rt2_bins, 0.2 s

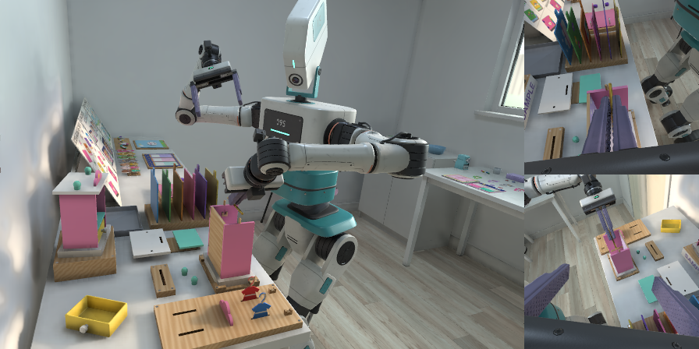R 346 -82 1178, 23 73 -64, 77 -54 -35, 128. L 445 198 974, -17 -74 -65, -98 22 1, 5. Base. Camera 920 912 1305, -59 -76 -29, -80 59 9

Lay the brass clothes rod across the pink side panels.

0 128 128 128 128 128 128 0 131 125 128 128 128 128 255 128 128 128
